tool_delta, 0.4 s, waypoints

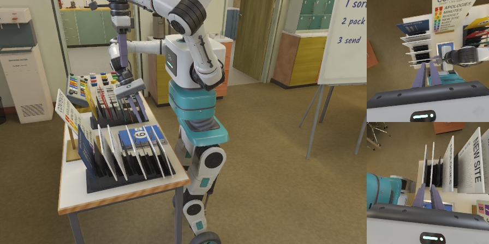R -165 539 991, 40 85 -34, -91 32 -28, 18. L -214 273 938, 0 100 -1, -35 1 94, 14. Base. Camera 1540, 1 49 87, 100 -3 0

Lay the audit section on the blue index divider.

R507511527494492491500 L500501500500500500500 B500500500
